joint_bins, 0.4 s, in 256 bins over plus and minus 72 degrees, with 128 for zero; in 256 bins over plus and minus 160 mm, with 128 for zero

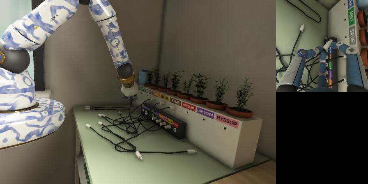R joints 24 39 26 117 -89 -25 103, 584 132 128, 46 60 -65, 88 -37 29, 20, tips 0 -8 146, 31 18 147, -7 6 146. Torso joints 509. Base. Camera 214 -677 321, 44 88 -17, 90 -43 8

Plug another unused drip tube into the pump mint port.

115 120 116 143 202 126 87 8 128 128 128 128 128 128 128 128 128 128 128 128 128
